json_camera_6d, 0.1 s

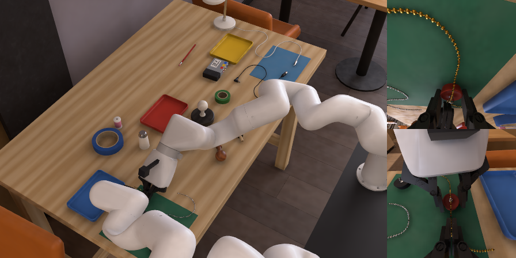R -152 216 1507, -43 90 6, -82 -42 39, 2. L -190 256 1468, 18 31 93, -92 -28 28, 35. Camera 1293, -2 -67 -74
{"right": {"position": [-0.152, 0.216, 1.507], "rotation": [-0.377, -0.123, -0.918, -0.820, -0.418, 0.392], "gripper": 0.002}, "left": {"position": [-0.190, 0.256, 1.468], "rotation": [-0.349, 0.907, -0.237, -0.919, -0.281, 0.277], "gripper": 0.035}}

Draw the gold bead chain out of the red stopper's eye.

{"right": {"position": [-0.145, 0.198, 1.508], "rotation": [-0.391, -0.116, -0.913, -0.809, -0.429, 0.401], "gripper": 0.000}, "left": {"position": [-0.190, 0.256, 1.468], "rotation": [-0.349, 0.907, -0.237, -0.919, -0.281, 0.277], "gripper": 0.032}}
